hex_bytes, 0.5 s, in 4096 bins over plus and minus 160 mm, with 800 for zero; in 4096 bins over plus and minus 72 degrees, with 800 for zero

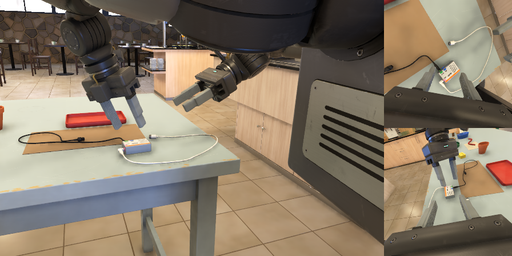R -18 155 694, -80 47 -37, -42 0 91, 54. L -141 194 652, 31 93 19, 89 -21 -41, 58. Camera 1059, 1 30 95, 100 -2 0

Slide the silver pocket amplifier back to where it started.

8008008008008008008247DB8918337858B1B38782
